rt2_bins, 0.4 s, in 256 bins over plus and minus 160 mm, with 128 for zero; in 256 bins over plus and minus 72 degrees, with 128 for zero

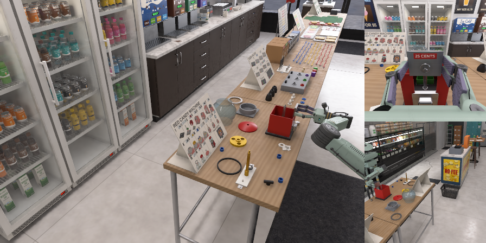R 711 -447 176, 100 -1 0, -1 -100 0, 77. Base. Camera 599 1104 998, 44 -73 -53, -87 -50 -3

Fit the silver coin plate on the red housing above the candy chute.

0 127 127 124 128 128 128 116 128 128 128
